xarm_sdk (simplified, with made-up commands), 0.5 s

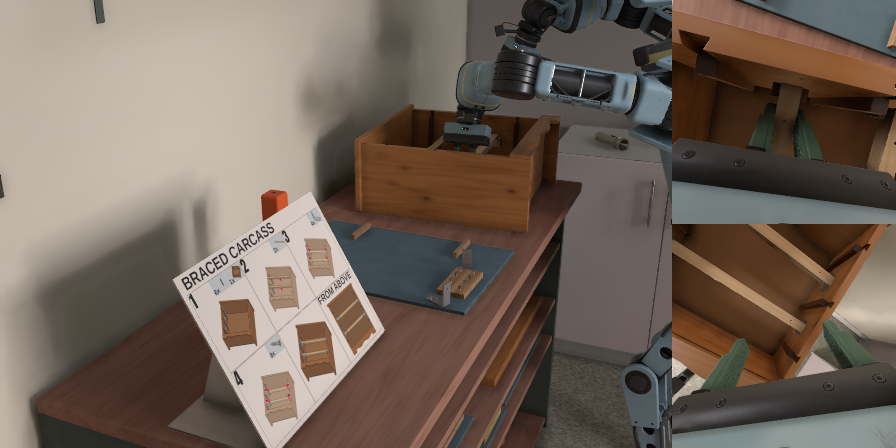R 562 29 295, 33 16 -93, 85 -47 22, 90. L 516 316 126, -12 37 -92, 96 28 -1, 21. Base. Camera -513 2001 750, 61 -71 -36, -76 -65 -2
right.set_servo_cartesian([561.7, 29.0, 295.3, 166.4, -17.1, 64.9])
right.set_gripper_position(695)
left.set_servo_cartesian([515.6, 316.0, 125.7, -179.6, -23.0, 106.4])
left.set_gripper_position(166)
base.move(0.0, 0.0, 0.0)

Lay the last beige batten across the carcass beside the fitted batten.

right.set_servo_cartesian([561.6, 29.6, 295.3, 166.4, -17.1, 64.9])
left.set_servo_cartesian([515.6, 316.0, 125.7, -179.5, -23.0, 106.4])
left.set_gripper_position(313)
base.move(0.1, 0.1, 0.0)
